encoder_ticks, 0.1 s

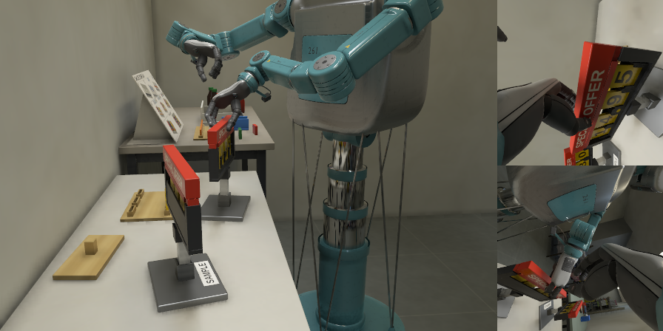R joints 30 67 -26 111 132 -68 -104, 380 -215 1133, 34 54 -77, -47 81 36, 18, tips 15 31 124, 21 63 125, 4 64 126. L joints 57 -6 -89 94 1 -97 31, 417 -89 1001, 46 47 -75, -70 71 2, 17, tips 15 -31 124, 19 -63 125, 4 -63 126. Torso joints 420. Base. Camera 1072 930 1216, -57 -78 -26, -81 59 -1
2387,2813,1753,3310,3544,1275,870,18,15,31,124,21,63,125,4,64,126,2691,1980,1034,3123,2063,939,2397,17,15,-31,124,19,-63,125,4,-63,126,420,0,0,2048

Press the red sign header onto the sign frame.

2387,2813,1753,3310,3544,1275,870,18,15,31,124,21,63,125,4,63,126,2690,1980,1034,3123,2062,940,2397,2,18,-71,103,20,-37,113,4,-48,119,420,0,0,2048
